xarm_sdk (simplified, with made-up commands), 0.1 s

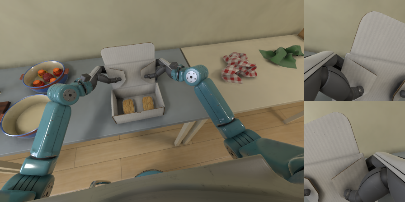R 551 -62 161, 11 86 -50, 99 -12 0, 16, tips 15 31 123, 21 60 124, 4 63 125. L 550 66 161, 14 -85 -50, -99 -16 0, 7, tips 15 -35 123, 21 -57 124, 4 -58 124. Base. Camera 130 -12 572, 54 -10 -83, -17 -98 0
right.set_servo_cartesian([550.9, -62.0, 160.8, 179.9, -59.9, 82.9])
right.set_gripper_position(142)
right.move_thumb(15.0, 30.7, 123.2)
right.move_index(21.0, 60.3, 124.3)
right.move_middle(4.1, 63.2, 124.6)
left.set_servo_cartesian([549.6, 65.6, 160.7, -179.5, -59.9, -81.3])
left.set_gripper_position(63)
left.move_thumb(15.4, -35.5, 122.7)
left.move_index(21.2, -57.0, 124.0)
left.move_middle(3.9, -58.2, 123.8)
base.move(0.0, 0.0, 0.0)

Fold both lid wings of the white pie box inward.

right.set_servo_cartesian([550.7, -63.1, 160.8, 179.9, -59.9, 82.9])
right.set_gripper_position(201)
right.move_thumb(15.0, 25.7, 124.2)
right.move_index(21.0, 67.3, 125.3)
right.move_middle(4.1, 69.2, 125.6)
left.set_servo_cartesian([547.8, 66.9, 160.7, -179.5, -59.9, -81.3])
left.set_gripper_position(52)
left.move_thumb(15.5, -36.9, 122.3)
left.move_index(21.2, -57.0, 123.0)
left.move_middle(3.9, -59.3, 123.8)
base.move(0.0, -0.1, 0.0)
